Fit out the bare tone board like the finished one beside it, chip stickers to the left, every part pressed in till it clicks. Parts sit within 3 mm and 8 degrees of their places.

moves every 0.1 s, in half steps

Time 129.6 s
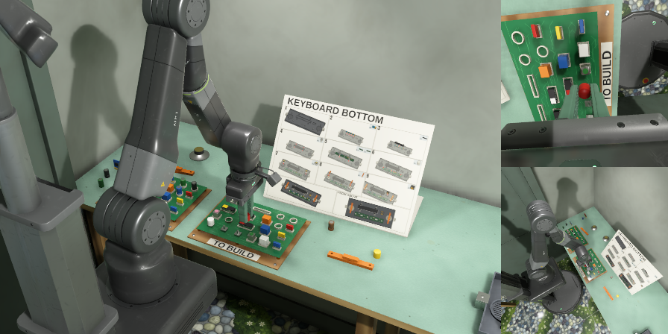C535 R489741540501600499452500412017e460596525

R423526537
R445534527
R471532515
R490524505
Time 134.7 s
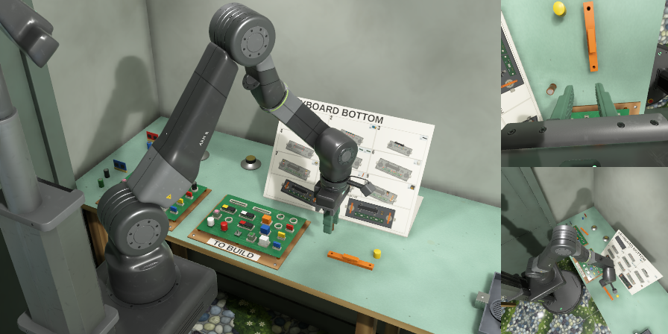C535 R548742528500600501452500412032e494608516

R613506471
R603518473
R586528477
R554532486
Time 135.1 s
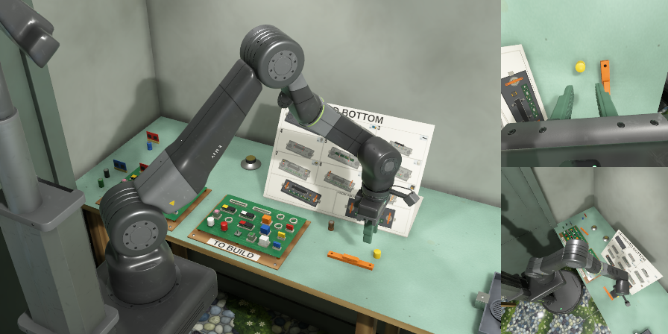C535 R571746522500600500452500412032e508619513

R524528494
R505516497
hold
hold
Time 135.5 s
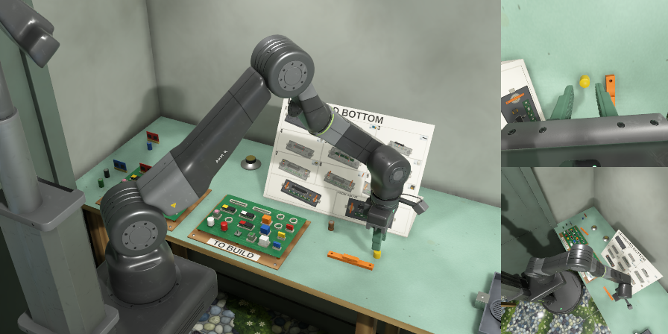C535 R574750522500600500452500412032e511623513

R497498500
hold
hold
R497498500
R494498500
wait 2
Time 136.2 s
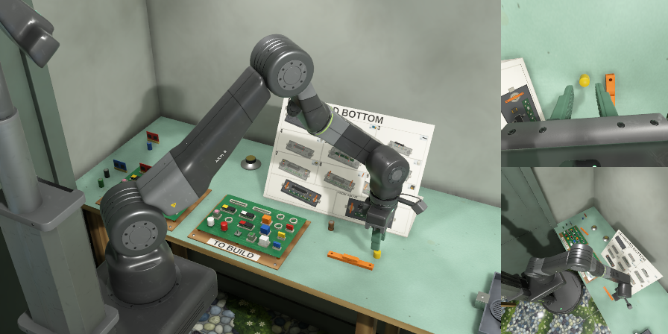C535 R574750522500600500452500412032e511623513

hold
R500512500
R501528498
R498536499
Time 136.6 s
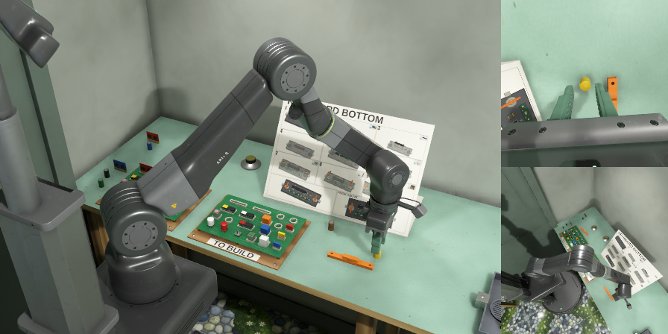C535 R574754522500600500452500412032e513625514

R497536497
R497526500
R497514500
R497504500
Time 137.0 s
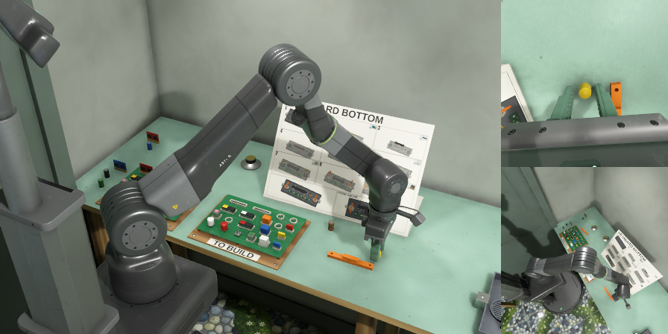C535 R574759522500600500452500412032e515628515

hold
R498498499500500500468
hold
hold
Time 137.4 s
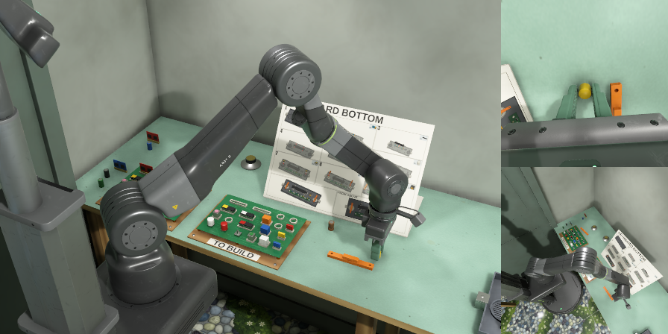C535 R574759522500600500452500412018e515629515

hold
hold
hold
R497478500
R493456499
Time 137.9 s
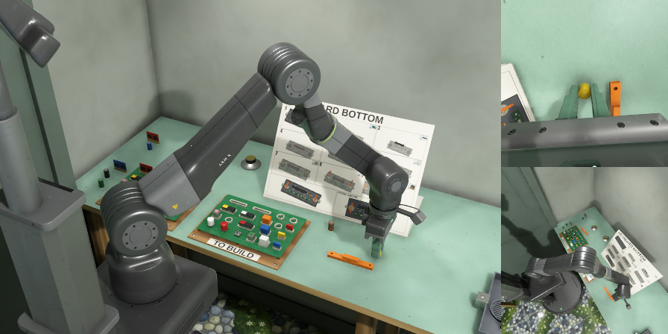C535 R574756522500600500452500412018e515628515

R472430505
R448418511
R418432519
R395460523
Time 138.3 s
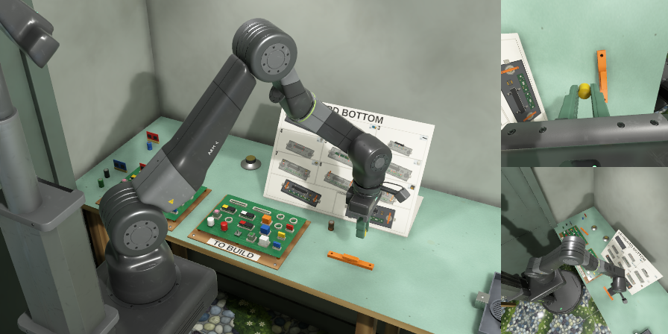C535 R561742525501600500452501412018e503614514

R384482524
R381492524
R383498525
R383500525
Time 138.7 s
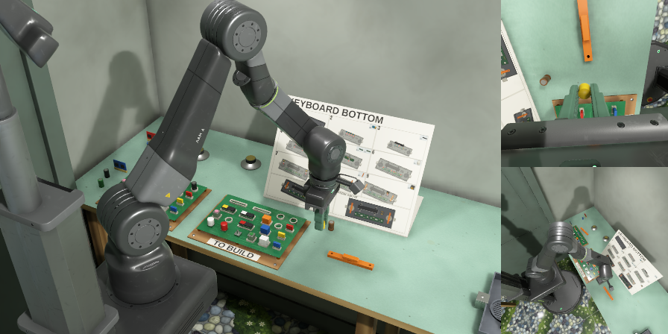C535 R535741530501600500452500412018e488605517

R381500524
R380498526
R381498527
R383500525
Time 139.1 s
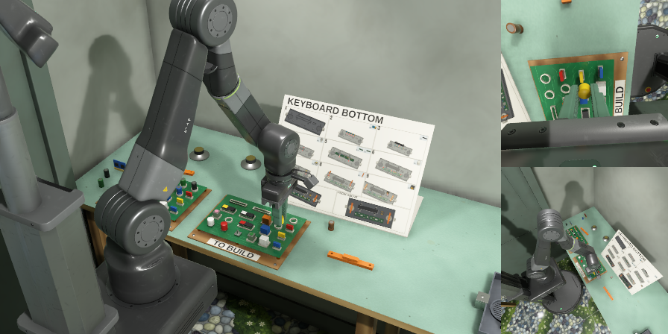C535 R510741536501600500452500412018e474599521

R384504524
R390512523
R409524519
R434532515
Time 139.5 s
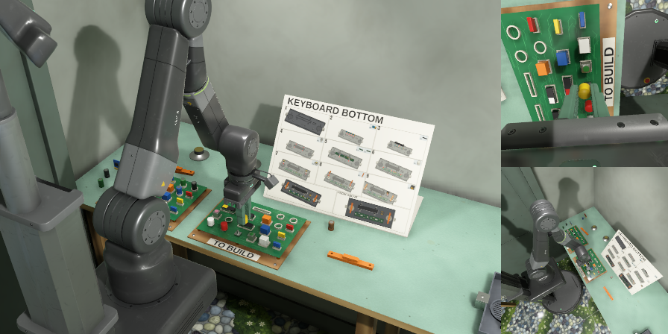C535 R488744540501600500452500412018e462597527

R464532508
R487526502
R498514499
hold
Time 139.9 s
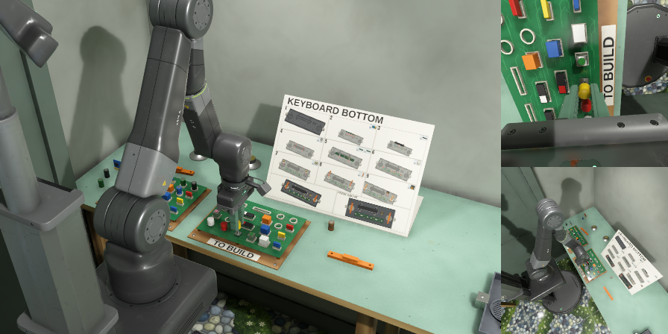C535 R485749541500600500452500412018e462601533

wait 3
R500500500
hold
R501500498
hold
hold
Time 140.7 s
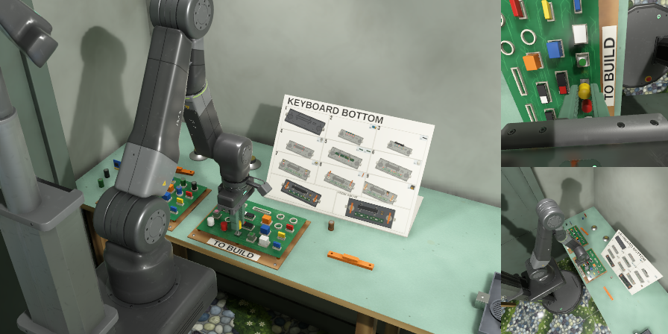C535 R486749541500600500452500412018e463601533

hold
R498504499
R498510499
R498512499
R498510499
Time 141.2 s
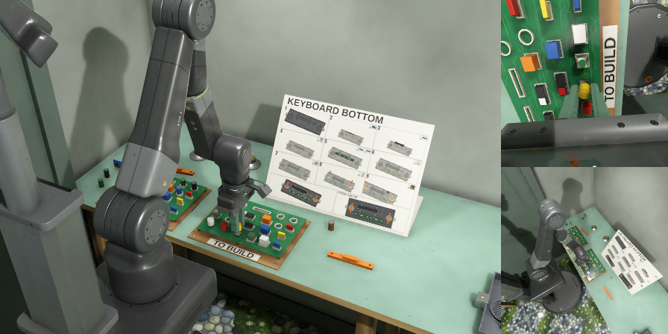C535 R485751541500600500452500412018e464603535

R498512499
R498514499
R498514499
R498514499
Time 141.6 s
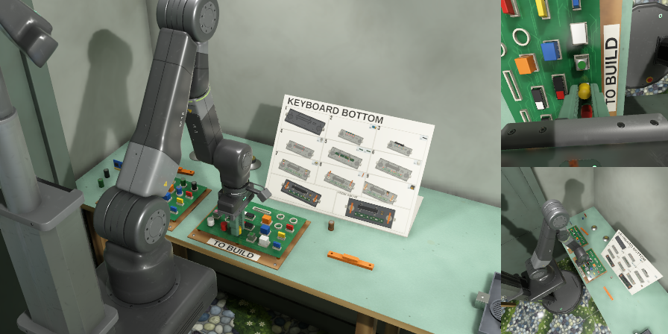C535 R485754541500600500452500412018e465605538

R498514499
R498520499
hold
R498520499
hold
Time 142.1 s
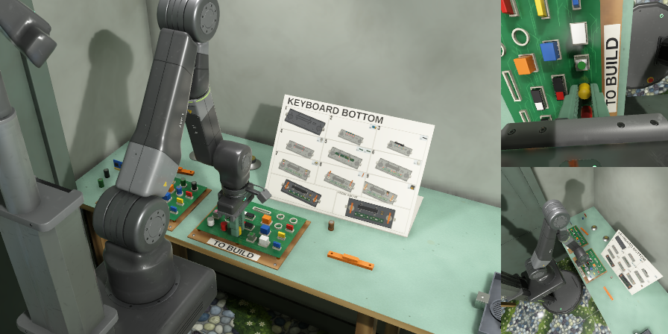C535 R485754541500600501452501412018e466605539

hold
R498510499
R498500499499500502510
R498498499499500502509
hold
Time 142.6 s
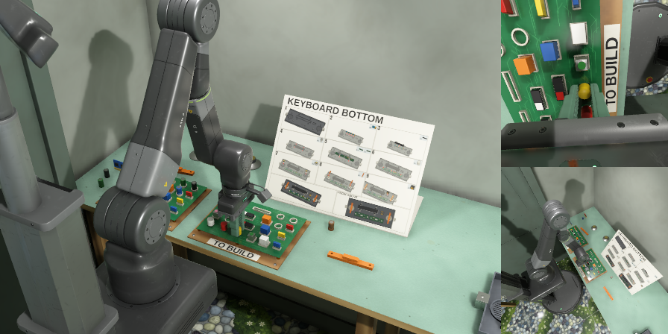C535 R485754541500600500452500412018e465605538

hold
hold
hold
hold
hold
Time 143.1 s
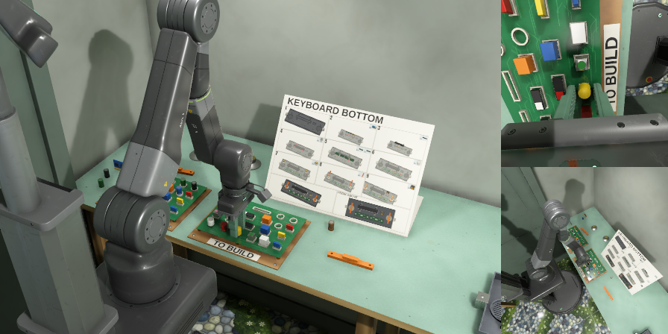C535 R485754541500600500452500412027e465605538

R500478500
R493458502500500500503
R462446520502498501500
R426446542505494504500
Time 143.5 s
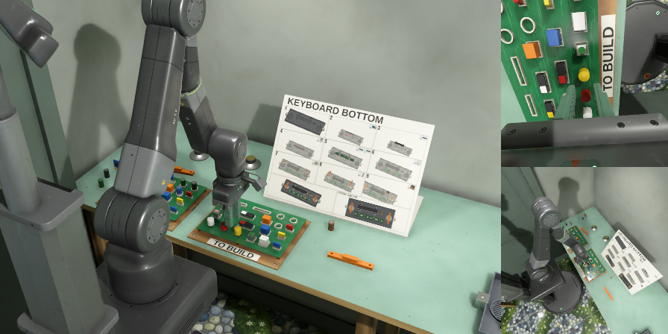C535 R480745544499600501453500412027e459599532

R404462559503492505500
R394484564503490508500
R390496566503490508500
R389498568505490510500
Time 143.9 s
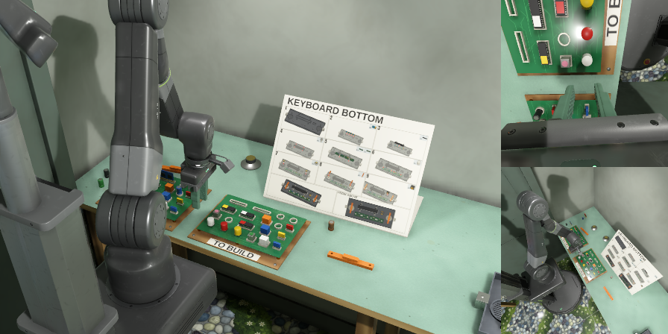C535 R457741558494600503459500409030e442596531

R387500566504488511500
R389500568504488511500
R389500568504488511500
R389500568505488512500
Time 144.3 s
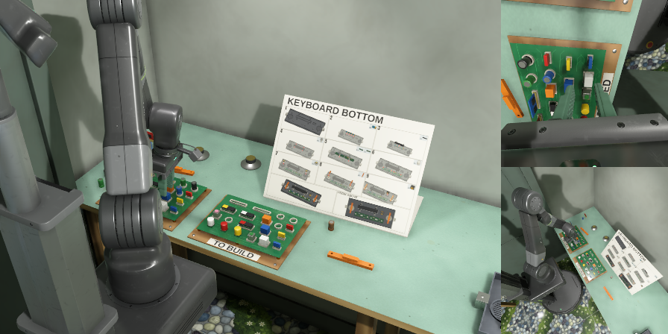C535 R433741573487599504468500405030e430597535

R390500566505488512500
R390500566504488511500
R388500565504488511500
R389500568504490511500
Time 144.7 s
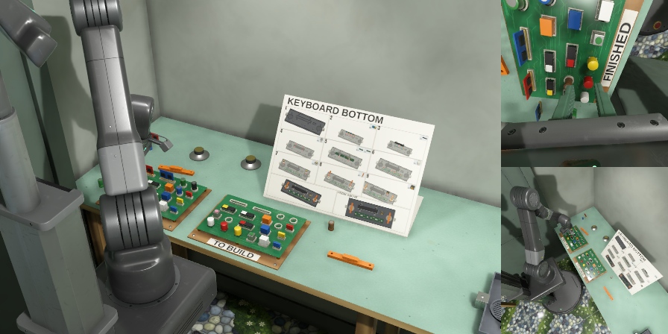C535 R408741587479598505476500403030e419601539

R390502566502490510500
R393506566502490510500
R399518561503492508500
R414530553502494507500
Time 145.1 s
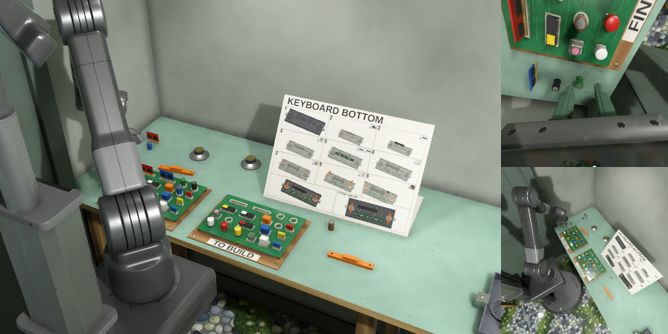C535 R386744600473596505483500401030e408608545

R446536532500496506500
R477532514502498504500
R495518503
R500506500
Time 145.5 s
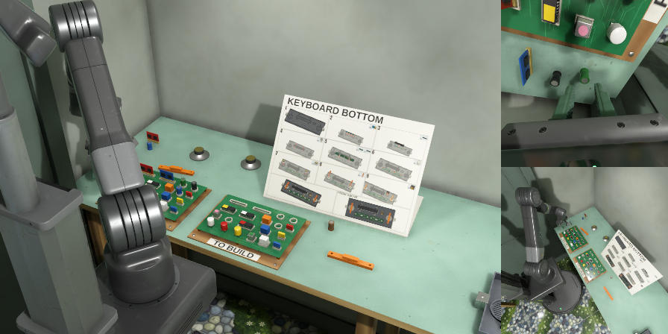C535 R380750604471596505484500401030e403614551

hold
hold
hold
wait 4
R503510497
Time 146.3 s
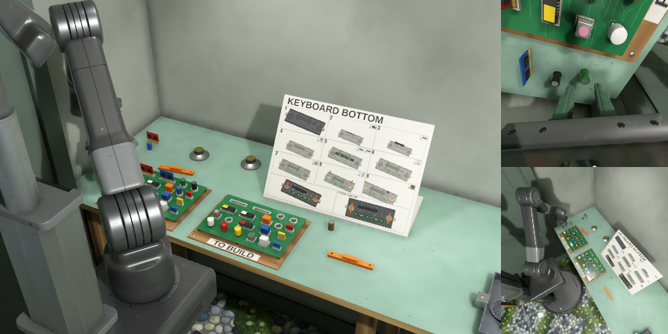C535 R380750604471596505484500401030e403615551

R504522495
R503528497
R500526497
R500520497
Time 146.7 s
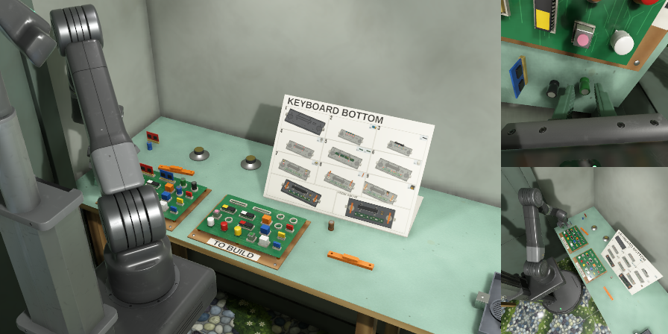C535 R381756603471596505484500401030e402618554

R501512498
hold
hold
R500498497500500500470
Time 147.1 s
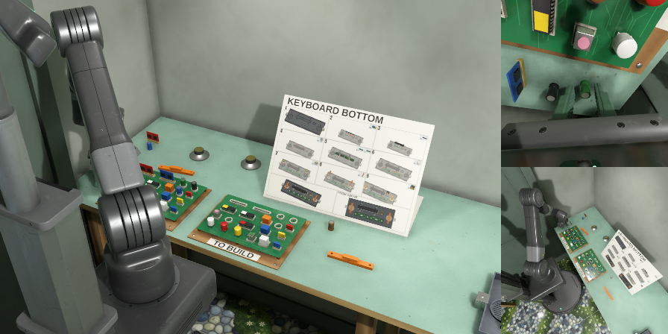C535 R381757603471596505484500401030e402619555

hold
hold
hold
hold
hold
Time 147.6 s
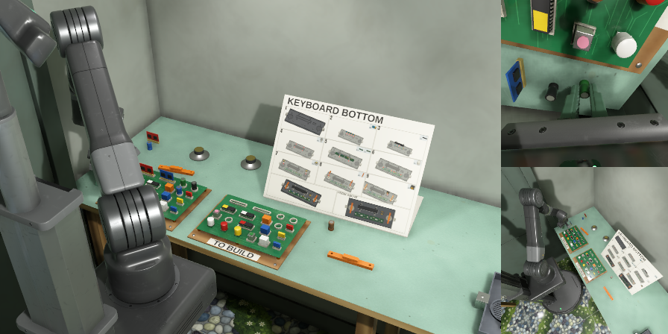C535 R381757603471596505484500401014e402619555

R503478497
R507456495
R525432490500498500500
R548420481500496500500
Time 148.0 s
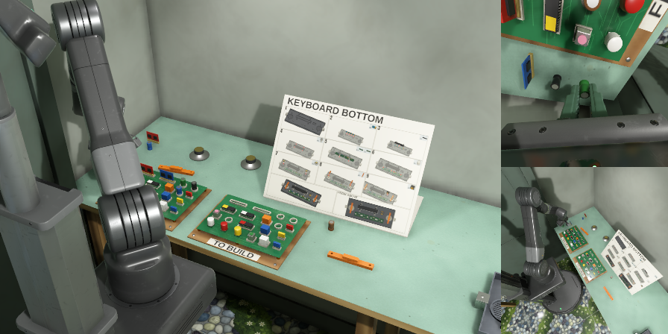C535 R384747602471596504485500401014e405613550

R577432472
R600458465500496500500
R609482462
R612494459498496499500
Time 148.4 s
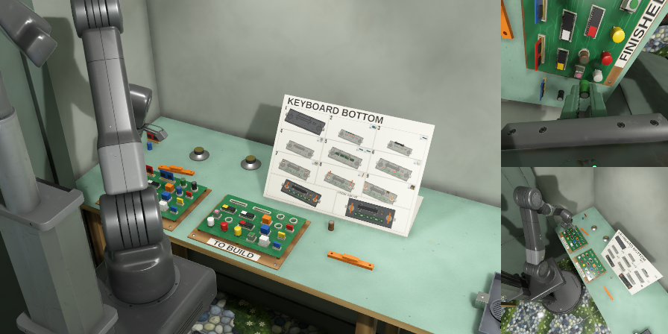C535 R406739595471595504488500401014e418604543

R612498459498496499500
R612500459500496500500
R615500459501496498500
R615500459500496497500
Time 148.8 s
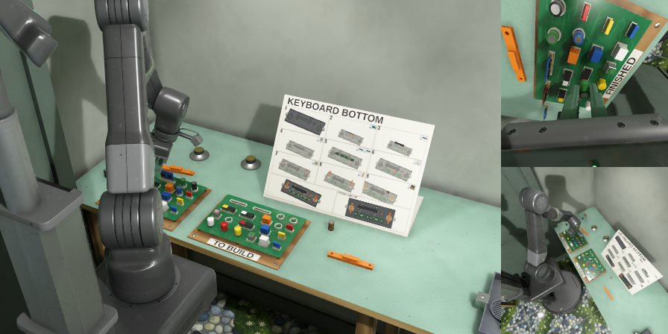C535 R431739586471596503491500400014e432601541

R613498458498494499500
R612498459500494500500
R612500459500496500500
R612500459498496499500
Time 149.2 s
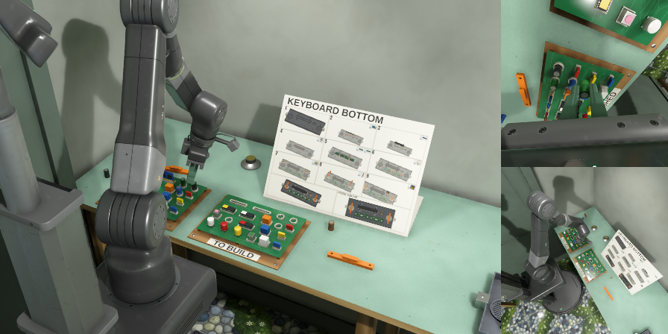C535 R455739578470595502494500400014e446601539

R612500459500496497500
R613500461501496498500
R613500461500494500500
R613500461498494499500
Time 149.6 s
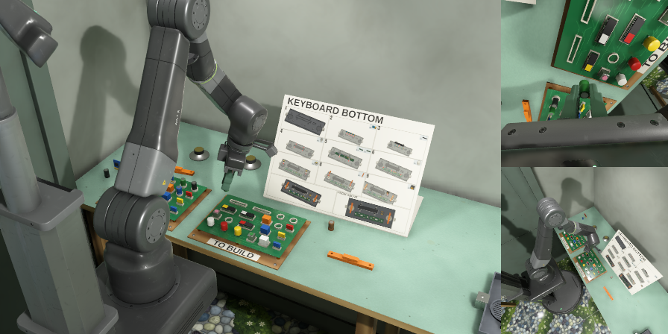C535 R480739569470595501498500400014e461602536

R613500461
R611502461500498497500
R608510461498496499500
R601522463498496499500
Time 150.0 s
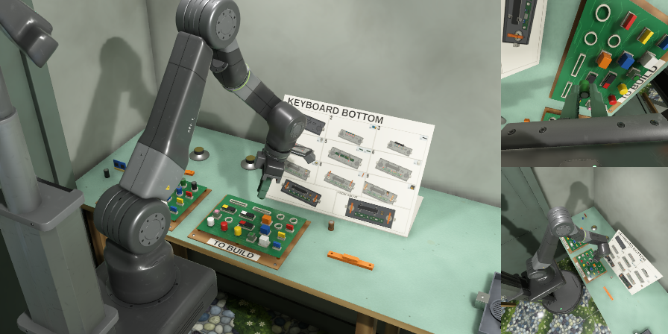C535 R504740561470595500501500400014e475606533

R579538473
R551546481501498498500
R523540491
R505528497
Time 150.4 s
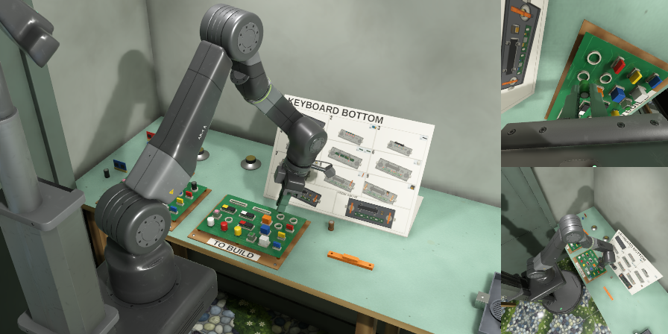C535 R514749558470596500502500400014e487614535

R500514500
hold
hold
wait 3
R494498500
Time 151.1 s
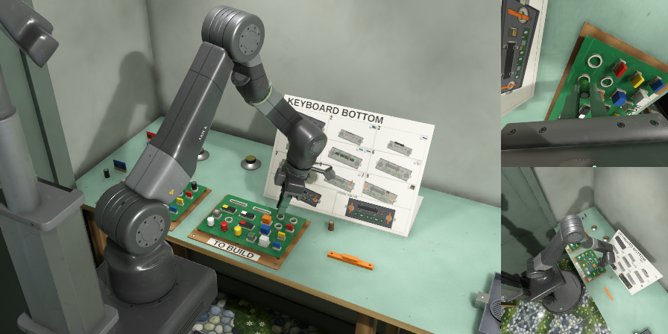C535 R514750558471596500502500400014e487615536

hold
hold
hold
R498504499
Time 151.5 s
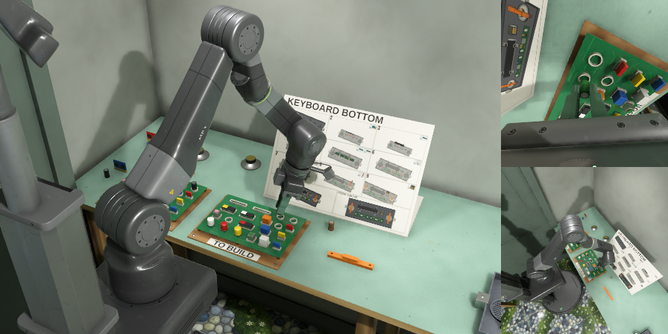C535 R513750558471596500502500400014e487615536

R498508499
R498510499
R498510499
R498514499
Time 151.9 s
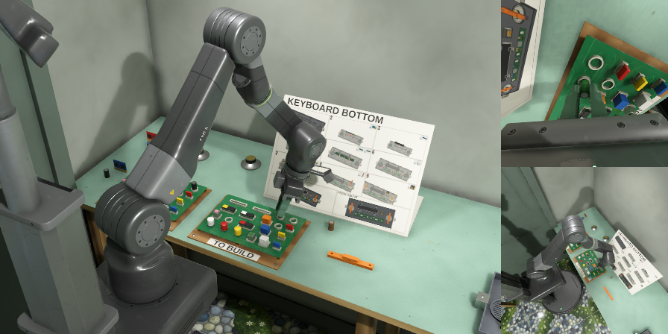C535 R513753558471596500502500400014e488616537

R498516499
R497516500
R496522499
hold
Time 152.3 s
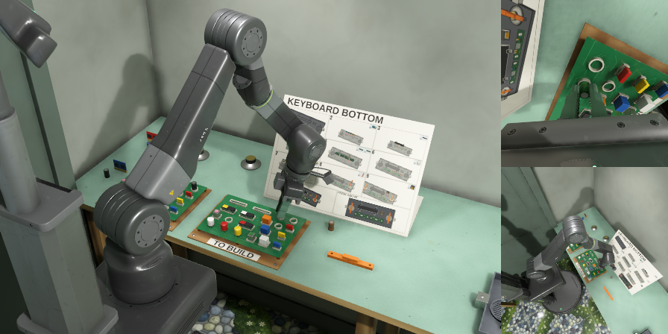C535 R514754558471596500502500400014e489617538

R496522499
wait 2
R496510499
R498500499500500500510
R498498499
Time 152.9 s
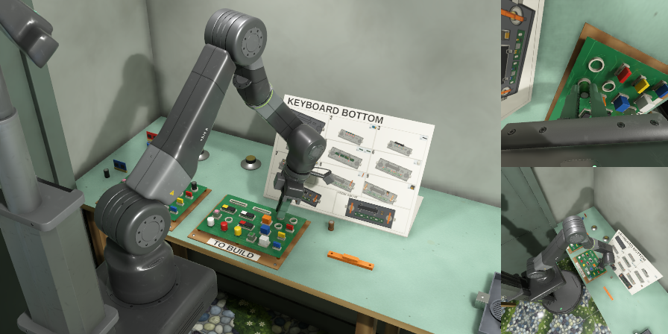C535 R514754558470596500502500400014e489617537

hold
hold
hold
hold
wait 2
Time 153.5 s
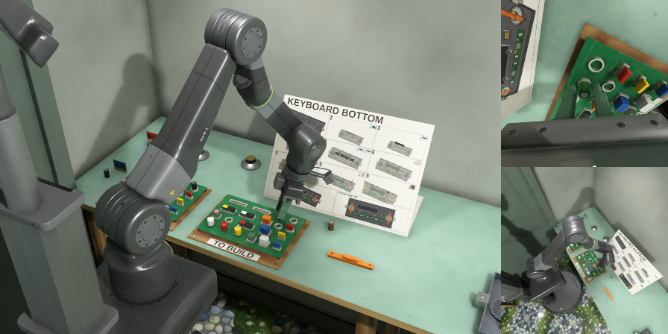C535 R514754558471596500502500400024e489617537

R497478500500500500505
R490458502
R460446516500498497500
R426446531500494497500
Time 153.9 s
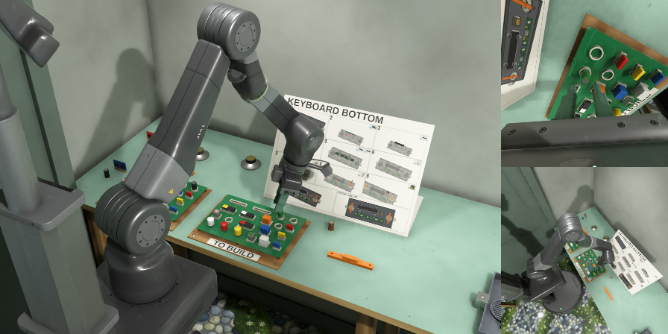C535 R510746559471596500502500400024e483611535

R402462542500492497500
R391482546498492499500
R386494549498492499500
R387498551501492498500
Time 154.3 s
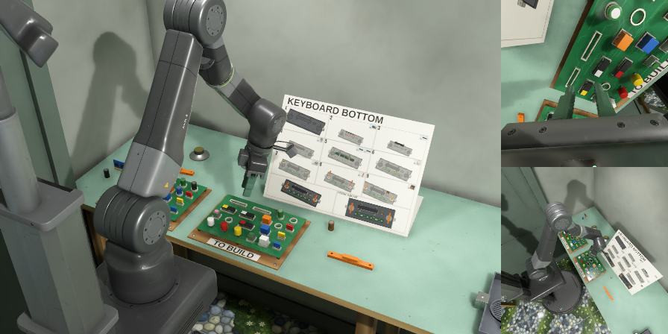C535 R488741569473596497508499400029e466605538

R387500548501492498500
R387500548501492498500
R387498548503492497500
R389498549503490497500
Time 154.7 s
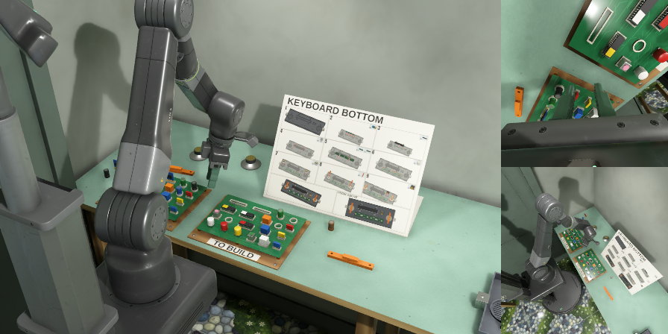C535 R463741580476597496515500401029e451604543

R389500549501490498500
R389500549501490498500
R389498549503490497500
R389498549503492497500
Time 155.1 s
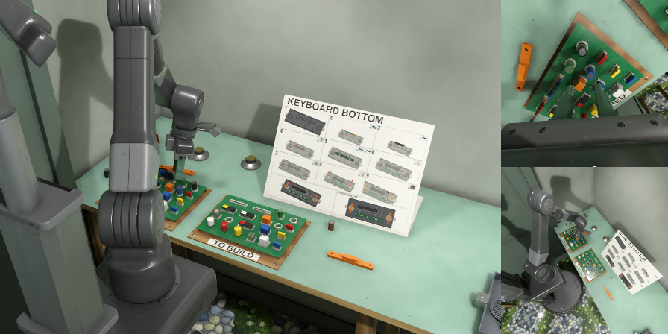C535 R438741591479598495522500403029e435605547

R389500549501492498500
R389500549501490498500
R390498548501490498500
R390498548501492498500
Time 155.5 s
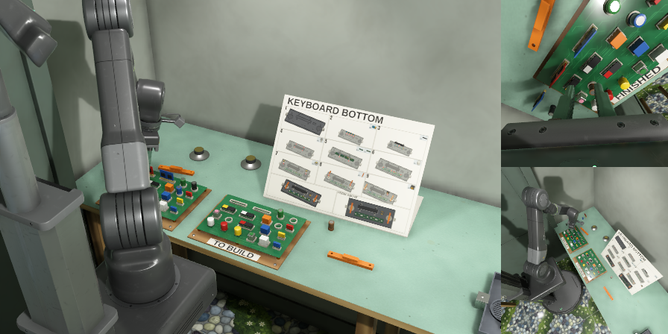C535 R414742602481598494529500404029e420609550

R390500548501492498500
R390506548501492498500
R400518543501494498500
R415528537503496500500
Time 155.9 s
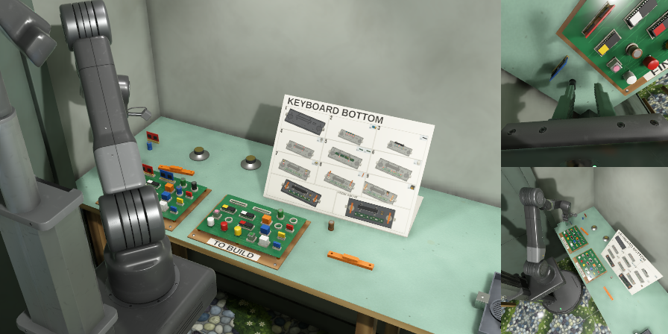C535 R390744612484598493534499406029e406616554

R445532524
R477528509502498501500
R496516502
hold
